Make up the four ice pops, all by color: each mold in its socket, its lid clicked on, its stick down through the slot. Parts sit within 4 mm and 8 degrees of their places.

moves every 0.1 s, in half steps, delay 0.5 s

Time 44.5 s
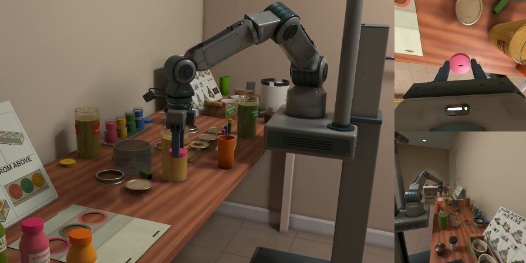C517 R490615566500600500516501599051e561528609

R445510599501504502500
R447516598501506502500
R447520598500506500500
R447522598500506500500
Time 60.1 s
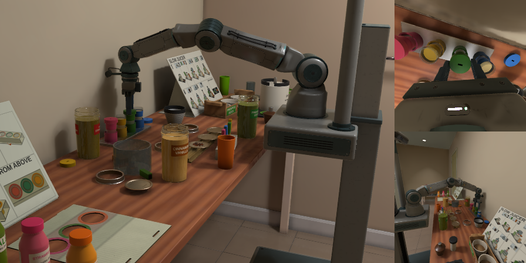C517 R436629722500600500501500600051e513546687

R500500500
R500510500
R500518500
R500518500
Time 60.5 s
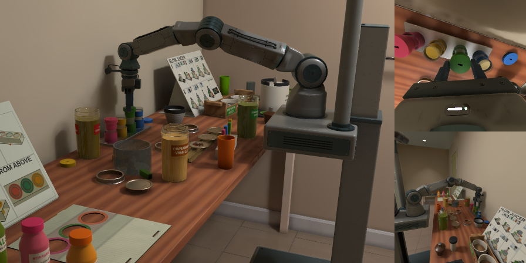C517 R436626722500600500501500600051e513544687

R500512500500500500510
R500504500500500500509
hold
hold
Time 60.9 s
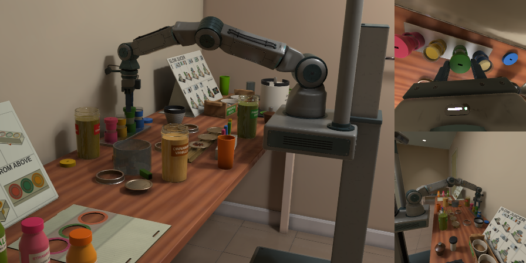C517 R436627722500600500501500600051e513545687

hold
hold
R503478510500502500500
R508458525500504503512
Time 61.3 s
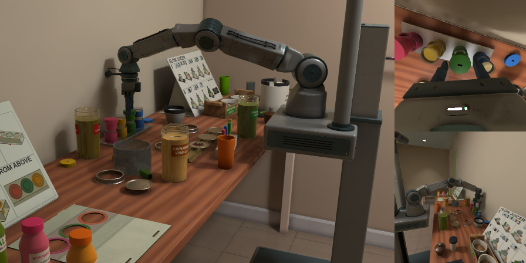C517 R436629722500600500501500600060e513546687

R517460557501510504500
R523480586501516504500
R526494601500518506500
R526498601500516506500e507502549
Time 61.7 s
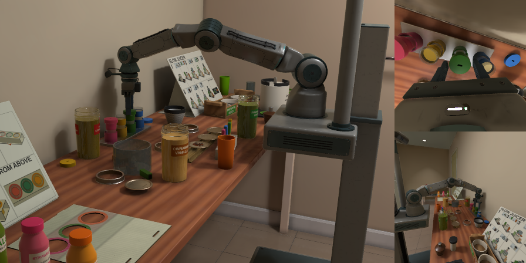C517 R436629722500600500501500600060e513546687

R527504600500516506500
R526516599501516504500
R525532594502518506500
R521550584502518506500
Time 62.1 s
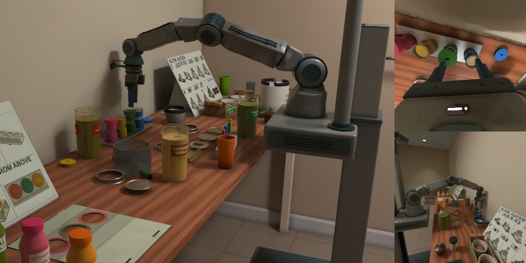C517 R438623730498600501506499600072e515541692

R516570565502516506500
R512582548501516504500
R506574526501514504500
R502558512501510504500
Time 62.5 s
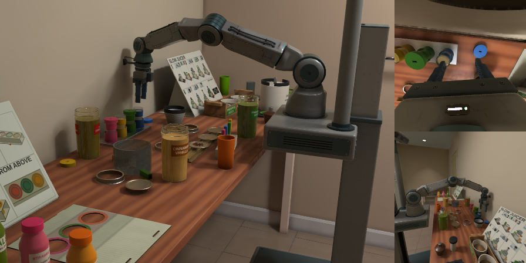C517 R445623755494600501520500598072e517543704

R500532503
hold
R500498500
hold
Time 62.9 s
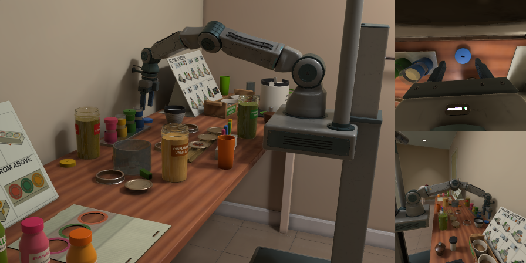C517 R448637770491600503533500595072e517551713

R499500498
R497512497
R497524497
R499524498
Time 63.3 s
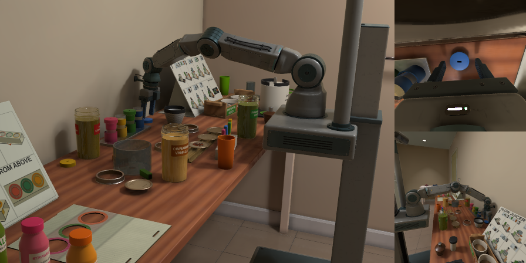C517 R449645771489599504537500593072e517555714

R500518500
R500510500
R500504500
hold
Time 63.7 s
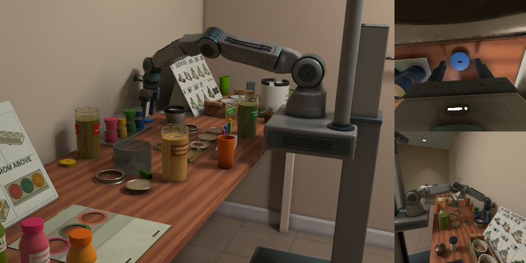C517 R449646771489599504537500593072e516556714

hold
hold
hold
R500500500500500500466
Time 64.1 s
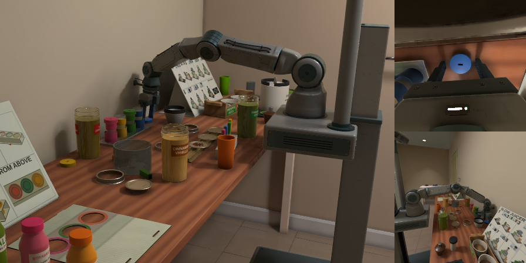C517 R448650771489599504537500593072e516559715

hold
hold
hold
R500488500500500500490e498496491
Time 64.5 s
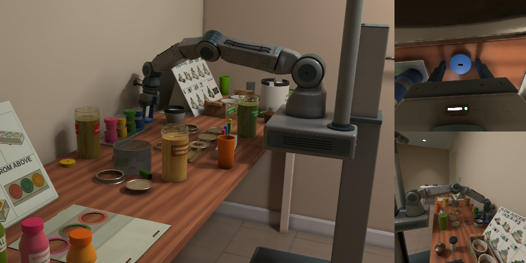C517 R448650771489599504537500593072e516558715

R500464500
R500436494500498500500
R500418487502496499500
R495412475502494499500
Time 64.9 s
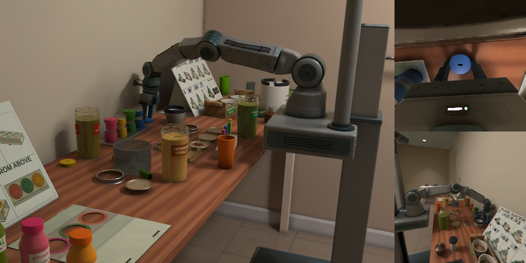C517 R448650771489599504537500593051e516559715

R492416460500494500500
R488430442500496500500
R485450426500496500500
R483470415500494500500
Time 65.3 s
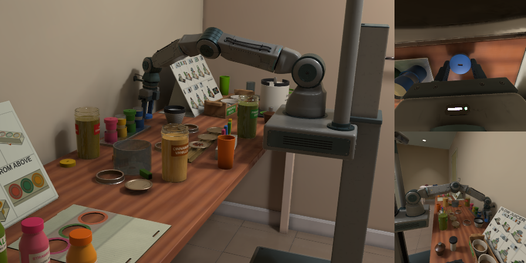C517 R448643770489599504536500593051e516554713

R482484411499494498500e499476440
R484496422499496498500e496490446
R488512442
R493516467500498500500
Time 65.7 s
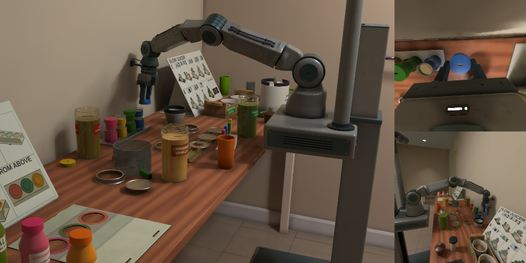C517 R447627764488599504533500594051e518541706

R497512487
R499506496
hold
hold
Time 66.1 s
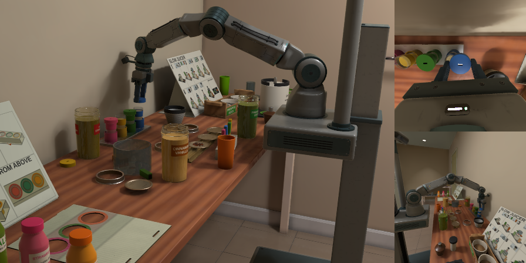C517 R443622744489599503529500596051e517536694

hold
R500504500
R502512499
R503518500
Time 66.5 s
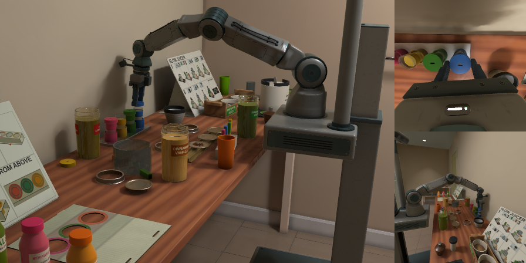C517 R442624740489599503528500596051e517536691

R500518500
R500512500
hold
hold
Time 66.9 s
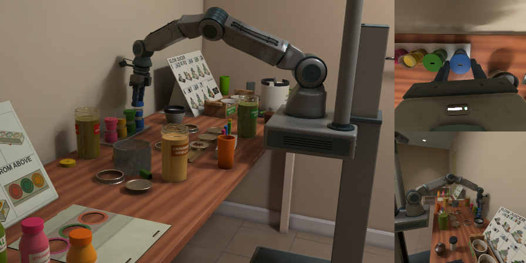C517 R442624740489599503528500596051e517536691

hold
R500504500
R500510500
hold
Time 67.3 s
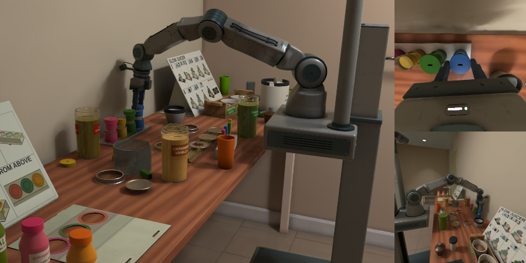C517 R442628740489599503528500596051e516538691

hold
R500514503
R501520502
R500524500
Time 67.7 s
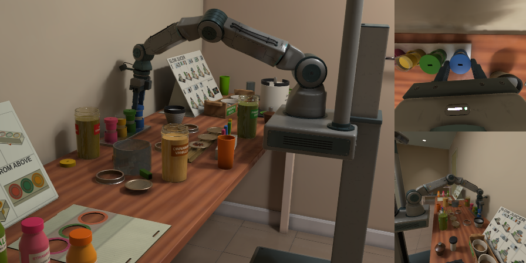C517 R442628740489599503528500596051e516538691

R500526500
R500528500
R501524502
R501502502
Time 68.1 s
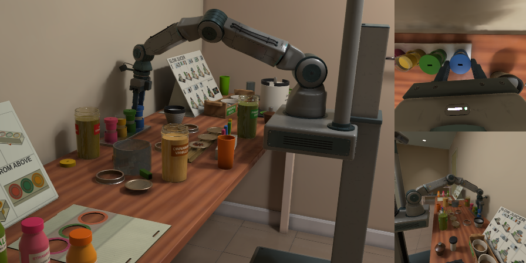C517 R442629740489599503528500596051e516538691

R500480500
R498476501
R501482502
hold
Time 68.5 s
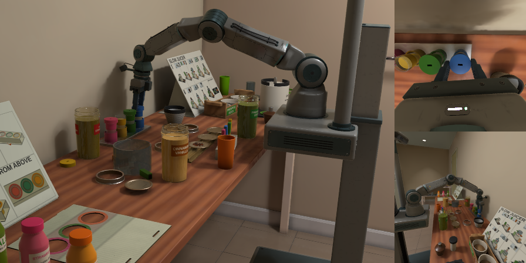C517 R442629740488599504528500596051e516538691

hold
hold
R500510500
R500520500
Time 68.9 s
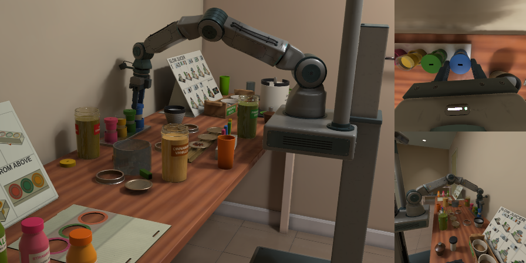C517 R442627740489599503528500596051e517537691

R500518500
R502510499500500500510
hold
hold
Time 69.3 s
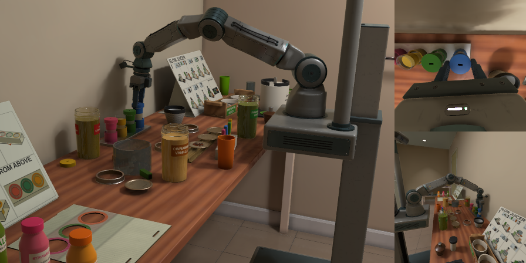C517 R442626740489599503528500596051e517537691

hold
hold
hold
R508478494500504500500
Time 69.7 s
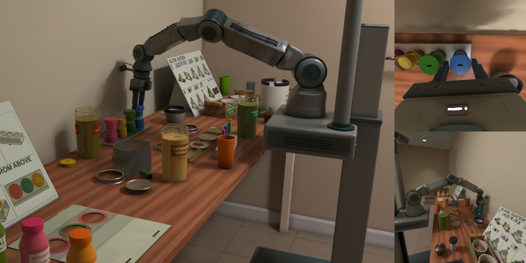C517 R442629740489599503528500596061e516538692

R520458480500512500475
R542458457499522498500
R562476437499532498500e530438427
R573486425497536497500e535440418
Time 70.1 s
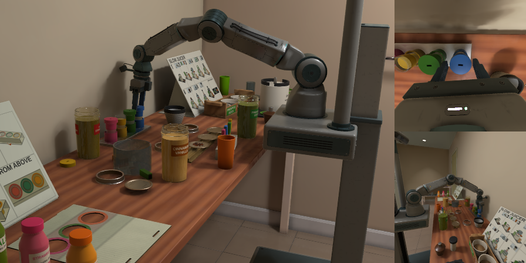C517 R442629740489599503528500596061e516538691

R576490425499536496500
R574492427499538496500
R576496425497538497500
R576496425497538497500
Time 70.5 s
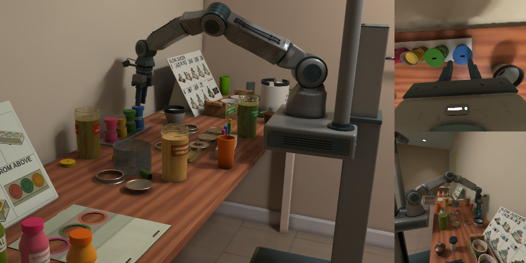C517 R445624737489599504534500594036e519530686

R576496425497536497500
R573496425497536497500e548468436
R574496424497536497500e552472438
R574496424497538497500e556472442
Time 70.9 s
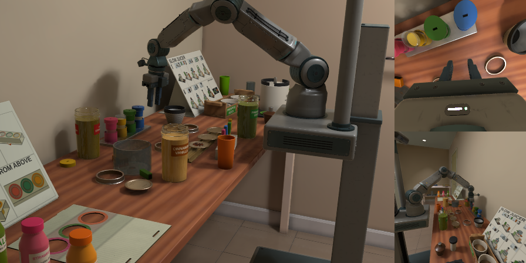C517 R462621719492600506560500580036e527518670

R576496425497538497500e558474448
R576496425496536498500e561474451
R576498425496536498500
R574498424496536498500
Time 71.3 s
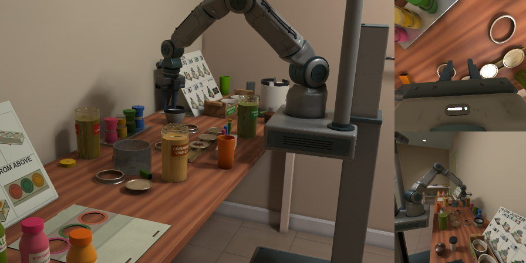C517 R479620703495600505580500560036e538510656

R573498425496536498500
R574498427497538500500
R576498425497538500500
R574502424496536498500e572488465
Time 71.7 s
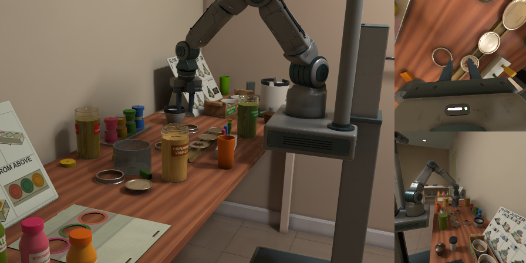C517 R495619687498600504593500536036e551504645

R571506429496534498500
R556512442497528500500
R540514461499522498500
R520512480499512498500
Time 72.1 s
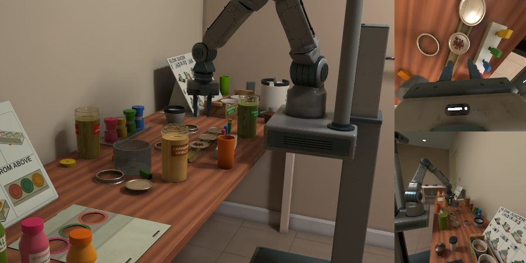C517 R511618671499600502600501509036e566498637

hold
hold
hold
R502526499500502500500
